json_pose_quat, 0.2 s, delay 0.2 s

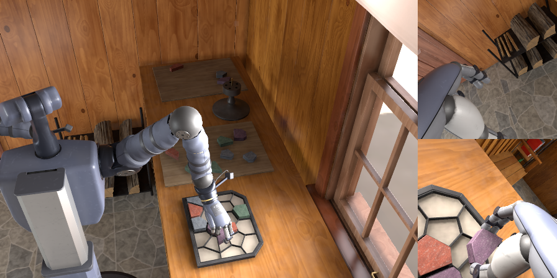R -93 -530 900, 0 -1 -100, -93 -37 0, 51, tips 15 12 124, 24 77 125, 7 79 125, -10 43 56, -22 41 51. L 410 83 946, 0 0 -100, -99 -15 0, 85, tips 15 3 125, 24 -97 125, 6 -97 126, -10 -40 66, -21 -39 59. Base. Camera -1026 -314 2143, 75 -14 -64, -18 -98 0
{"right": {"position": [-0.093, -0.530, 0.900], "rotation": [0.001, 0.826, -0.563, 0.003], "gripper": 0.051, "thumb": [0.015, 0.012, 0.124], "index": [0.024, 0.077, 0.125], "middle": [0.007, 0.079, 0.125], "ring": [-0.010, 0.043, 0.056], "little": [-0.022, 0.041, 0.051]}, "left": {"position": [0.410, 0.083, 0.946], "rotation": [0.002, -0.757, 0.653, 0.001], "gripper": 0.085, "thumb": [0.015, 0.003, 0.125], "index": [0.024, -0.097, 0.125], "middle": [0.006, -0.097, 0.126], "ring": [-0.010, -0.040, 0.066], "little": [-0.021, -0.039, 0.059]}, "base": [0.000, 0.000, 0.000]}

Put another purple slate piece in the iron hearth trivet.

{"right": {"position": [-0.092, -0.530, 0.900], "rotation": [0.002, 0.826, -0.563, 0.002], "gripper": 0.037, "thumb": [0.016, 0.025, 0.123], "index": [0.023, 0.071, 0.124], "middle": [0.006, 0.071, 0.124], "little": [-0.022, 0.042, 0.051]}, "left": {"position": [0.412, 0.084, 0.946], "rotation": [0.001, -0.757, 0.653, 0.002]}}
